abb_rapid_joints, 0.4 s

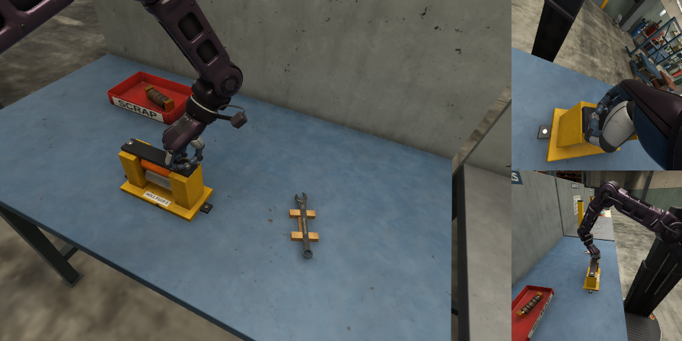R joints 10 117 -111 88 17 67 -1, 10 -501 122, 0 0 -100, 40 92 0, 3, tips 15 27 90, 15 48 92, 5 37 54, -8 34 49, -18 33 44. Torso joints 740. Base. Camera -327 -205 573, 34 -60 -72, -84 -54 5
MoveAbsJ [10.1,117.2,-110.8,88.3,16.8,66.5,-0.7], vmax, fine, tool0;
g_MoveTo 3.1;
Set_thumb [14.8,26.9,89.8];
Set_index [15.3,48.5,91.6];
Set_middle [5.5,36.7,54.3];
Set_ring [-7.8,33.8,49.1];
Set_little [-17.6,33.2,44.1];
Set_torso [740.1];
Set_base [0.0,0.0,0.0];

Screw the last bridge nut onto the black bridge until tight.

MoveAbsJ [21.6,122.0,-128.1,99.2,51.1,58.3,13.9], vmax, fine, tool0;
g_MoveTo 0.0;
Set_thumb [14.7,31.7,88.1];
Set_index [16.3,41.8,88.2];
Set_middle [5.5,37.7,52.3];
Set_ring [-8.8,34.8,48.1];
Set_little [-17.6,34.2,43.1];
Set_base [0.1,0.0,0.0];
